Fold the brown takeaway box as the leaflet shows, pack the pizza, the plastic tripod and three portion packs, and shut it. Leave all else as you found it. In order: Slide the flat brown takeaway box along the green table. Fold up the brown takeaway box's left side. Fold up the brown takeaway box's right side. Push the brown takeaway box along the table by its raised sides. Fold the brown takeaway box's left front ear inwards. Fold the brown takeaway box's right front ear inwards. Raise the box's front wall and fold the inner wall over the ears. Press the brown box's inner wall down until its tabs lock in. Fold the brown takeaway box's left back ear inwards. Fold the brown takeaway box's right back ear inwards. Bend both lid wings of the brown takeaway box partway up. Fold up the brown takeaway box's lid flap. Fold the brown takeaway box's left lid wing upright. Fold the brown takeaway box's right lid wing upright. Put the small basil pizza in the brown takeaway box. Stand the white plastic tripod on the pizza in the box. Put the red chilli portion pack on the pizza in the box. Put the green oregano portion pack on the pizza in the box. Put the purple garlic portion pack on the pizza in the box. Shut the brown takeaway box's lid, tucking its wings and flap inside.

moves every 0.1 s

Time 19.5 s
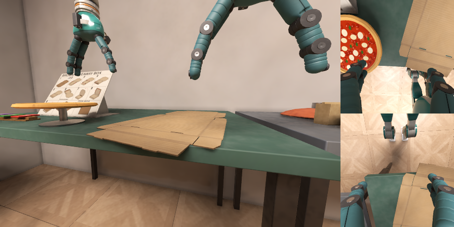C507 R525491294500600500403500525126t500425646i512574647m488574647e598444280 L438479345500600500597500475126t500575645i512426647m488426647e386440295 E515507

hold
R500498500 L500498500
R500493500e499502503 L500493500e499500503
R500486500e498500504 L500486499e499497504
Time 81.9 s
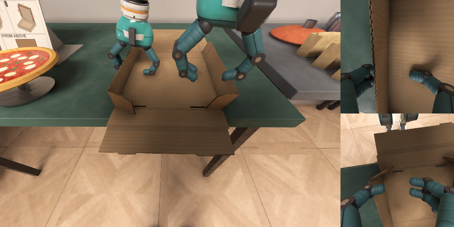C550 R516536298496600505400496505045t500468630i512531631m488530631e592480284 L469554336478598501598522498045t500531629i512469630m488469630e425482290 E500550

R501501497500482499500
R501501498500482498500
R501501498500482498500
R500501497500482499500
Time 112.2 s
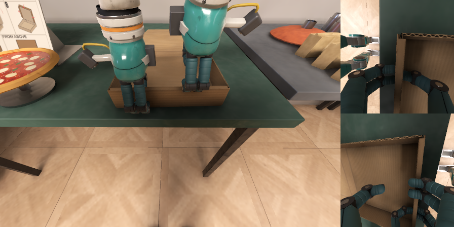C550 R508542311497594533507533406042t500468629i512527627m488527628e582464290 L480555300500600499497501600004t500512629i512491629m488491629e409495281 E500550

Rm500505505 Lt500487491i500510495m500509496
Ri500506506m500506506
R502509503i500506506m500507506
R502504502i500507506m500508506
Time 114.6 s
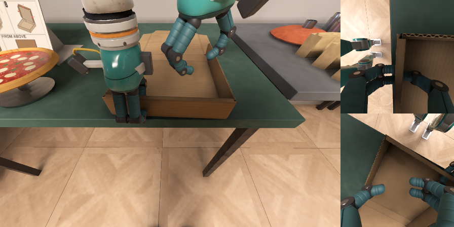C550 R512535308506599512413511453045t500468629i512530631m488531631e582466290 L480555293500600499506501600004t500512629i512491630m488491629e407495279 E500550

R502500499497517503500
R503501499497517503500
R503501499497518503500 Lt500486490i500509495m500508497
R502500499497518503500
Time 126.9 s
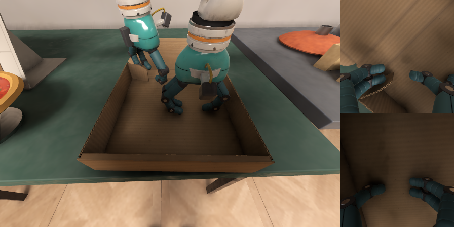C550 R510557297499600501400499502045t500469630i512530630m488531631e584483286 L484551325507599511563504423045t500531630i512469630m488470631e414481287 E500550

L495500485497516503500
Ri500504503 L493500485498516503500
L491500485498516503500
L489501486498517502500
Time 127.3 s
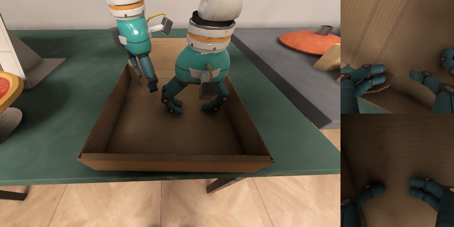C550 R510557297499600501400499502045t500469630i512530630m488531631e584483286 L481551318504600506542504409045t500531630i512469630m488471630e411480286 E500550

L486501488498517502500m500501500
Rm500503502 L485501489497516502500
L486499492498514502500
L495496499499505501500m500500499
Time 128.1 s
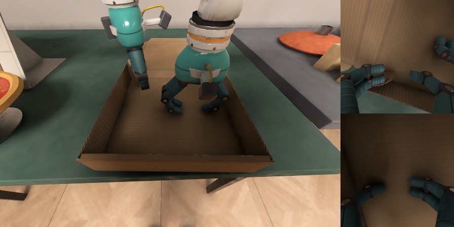C550 R510557296499600501400499501045t500469629i512530630m488531631e584483286 L479547317503600505532504405045t500531630i512469630m488470630e409477286 E500550

Ri500505503 L507484508501491498500
L505482508501491498500
L504484507501491499500
L503491505
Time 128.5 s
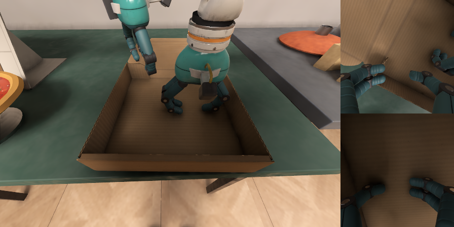C550 R510557297499600501400499501045t500469629i512530631m488531631e584483286 L482539320504600508544505411045t500531630i512469630m488470630e410474288 E500550

hold
hold
hold
L500500500
hold
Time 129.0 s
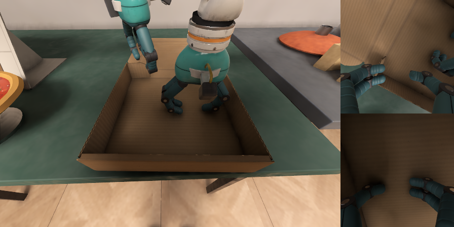C550 R510557296499600501400498501045t500469629i512530630m488531631e584483286 L482539320504600508544505410045t500531630i512469630m488470630e411473288 E500550

R501506500 L499499501
R501494499 L499493501
R501481499t500498501 L500488500500498500500
R500470500t500499500i500501500m500500499 L501491495499492500500
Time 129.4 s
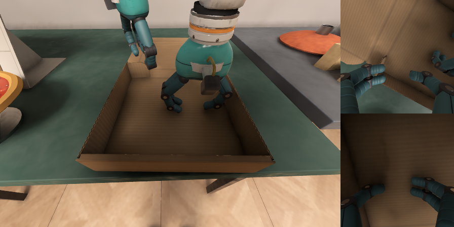C550 R511553296499600500400499502049t500468630i512535633m488533632e585481286 L482536320504600508545505411045t500531630i512469630m488470630e410472288 E500550

R500468500t500500499i500497498m500498498e501478504 L502499489498486500500
R500468500t500501499i500496497 L503504486498483500500
R501471502500500500500 L503505486498482500500
R509483517503500501500i500498499m500499500 L503504486498482500500
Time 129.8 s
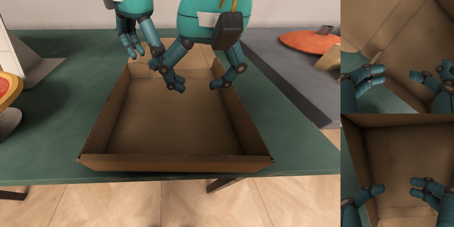C550 R511540296499600501400499502046t500468630i512532631m488531631e586472288 L483536316503600507563503422045t500531630i512469630m488470630e411472288 E500550

R515495533506500502500 L503505486498482500500
R517499542508500503500 L505507484498483500500
R519501541508500502500 L504504486499483500500t500502500
R520502539507500502500 L503503487499482501500t500501500
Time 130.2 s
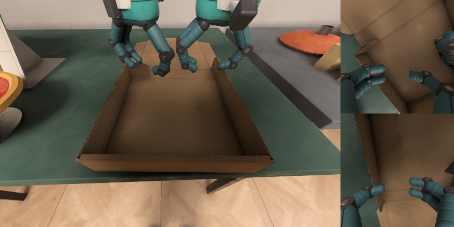C550 R518538312496599511400496501045t500468629i512530631m488530631e592470285 L484537309502600505583501445045t500531630i512469630m488470630e411475287 E500550

R520502539508500502500 L502504486498482501500
R520502539508500502500 L502504486498483500500
R520501539508500502500 L503503487498482500500
R519502539508499502500e507498496 L503503487498482500500
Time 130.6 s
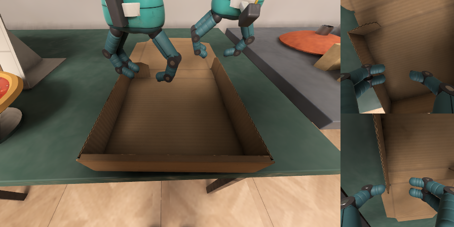C550 R527538330493597522400493500045t500468629i512530631m488530631e597471283 L485539303500600503595500470045t500532630i512469630m488470630e412477287 E500550

R518502536508499502500 L502503487498482500500
R511501522 L502503487498483500500
L502506488498484500500
L502516493499490500500
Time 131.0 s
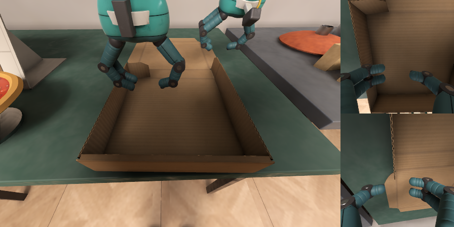C550 R532539341491595529400491498045t500468629i512530631m488530631e598470282 L486540298500600500600500496045t500532630i512469630m488470630e412480287 E500550

L501527497
R500501500 L500531499
L500530500500500500500
L500522500
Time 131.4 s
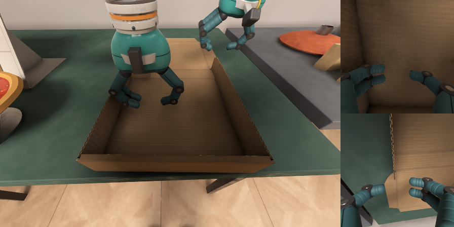C550 R532539341491595529400491498045t500468629i512530631m488530631e599470282 L486553297500600500600500499045t500532630i512469630m488470630e413486285 E500550

L500514500
L500510500
L500509500
Li500500501
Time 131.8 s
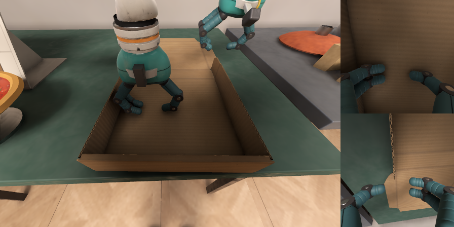C550 R532539341491595529400491498045t500468629i512530631m488530631e598470282 L486557297500600500600500499045t500532629i512469629m488470629e414489285 E500550

hold
Li500500502
Lm500499502
R500501501 Lt500500501
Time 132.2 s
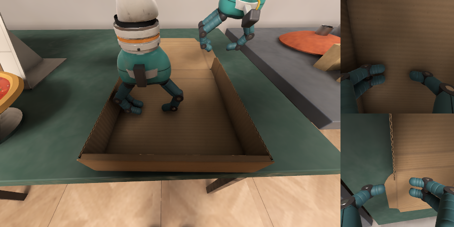C550 R532539340491595529400491498045t500468629i512530631m488530631e598471282 L486557297500600500600500499045t500532629i512469629m488470629e414489285 E500550

R500509501 Li500500503m500499503
R500517500
R500521500
R499521501 Lt500500501m500499503
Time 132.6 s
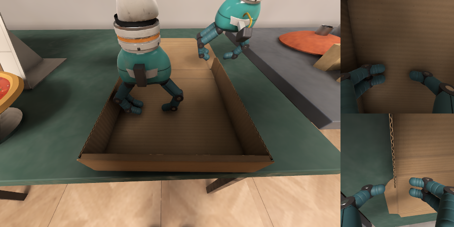C550 R532547340491595529400491498045t500468629i512530631m488530631e598474282 L486557297500600500600500499045t500532629i512469630m488470630e414489285 E500550

R492518502 Li500500503
R483514501
R479509500499497499500
R478504499498493498500
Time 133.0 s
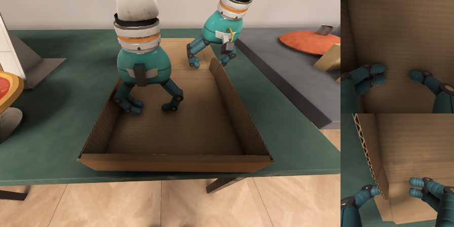C550 R525552340491596528400492495045t500468629i512530631m488530631e592478284 L486557297499600500600501499045t500532630i512469630m488470630e414489285 E500550

R481501498498488497500
R485501495498485496500 Lm500498503
R488500492498484496500
R489500490497484496500
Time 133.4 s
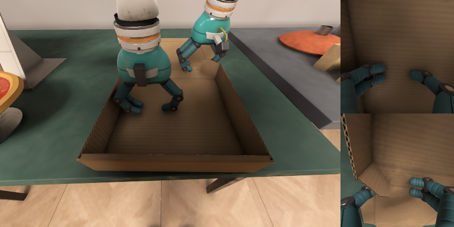C550 R518552337491597523404497473045t500468630i512530631m488530631e587478287 L486557297499600500600501499045t500531630i512469630m488470630e414488285 E500550

R491501489497484496500t500501500
R492501488498483496500e495494503
R493501486498483496500
R495500485498484496500
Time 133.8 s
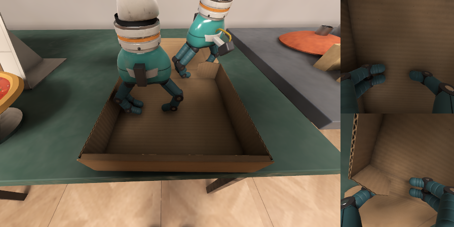C550 R515553331492598517414502449045t500468630i512530631m488530631e585476288 L486557297499600500600501499045t500531630i512469631m488470631e414488285 E500550

R497501484497484497500
R500500485497484497500t500502500
R502500484498484497500 Lm500497502
R503501484498484497500 Lt500501500
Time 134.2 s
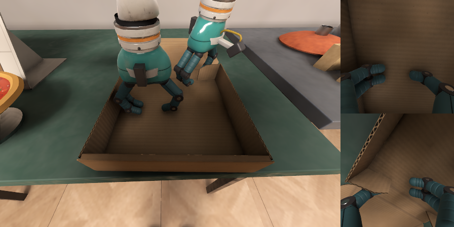C550 R515552324493599513427504432044t500469630i512530631m488530631e586475287 L486557297499600500600501499045t500531630i512470631m488470631e414488285 E500550

R505501485497483497500 Lm500497503
R507500486497483497500
R510500486498484497500t500500499
R512500487498484497500
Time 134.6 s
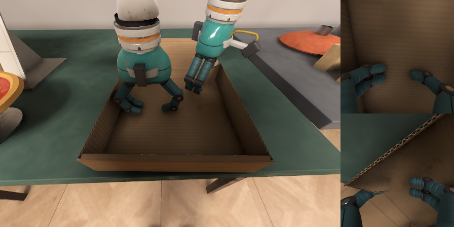C550 R519552317495600508450504414044t500469630i512530631m488530631e589474287 L486557297499600500600501499045t500532630i512470631m488470631e414488285 E500550

R513501489497484497500
R514501490497484498500 Lm500496503
R515500492498484498500e511492496
R514499495498485498500t500499500 Li500499503
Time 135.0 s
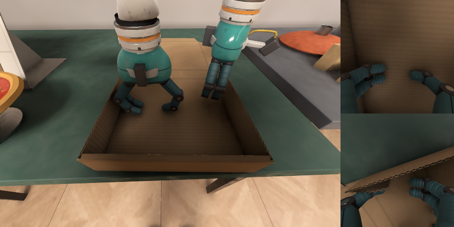C550 R525552312497600503473503404044t500469629i512530631m488530631e593471285 L486557297499600500600501499046t500532630i512470631m488470631e414488285 E500550

R504496500499494499500
R493494505501505501500 Li500499502
R488492508502509501500 Lt500499500
R487491508502509501500
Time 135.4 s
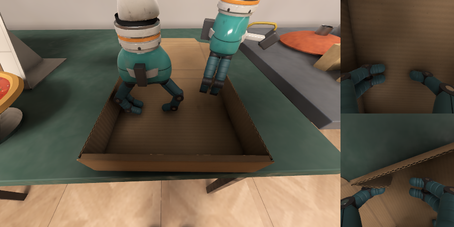C550 R522550314497600505468503405045t500468629i512530631m488530631e592470286 L486557297499600500600501499046t500532630i512469631m488470631e414488285 E500550

R489487507502509501500
R493484507501509501500t500500501 L499507500
R494482507501509502500
R494483506501509502500 Lm500496502
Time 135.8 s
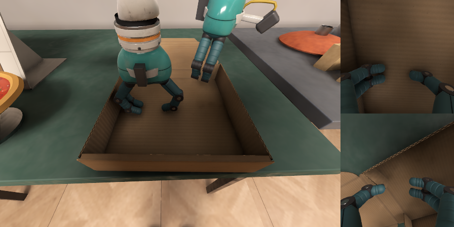C550 R519542317495600507455505411045t500468630i512530631m488530631e590467287 L486557297499600500600501499045t500531630i512469631m488470631e414488285 E500550

R496490504
hold
hold
hold
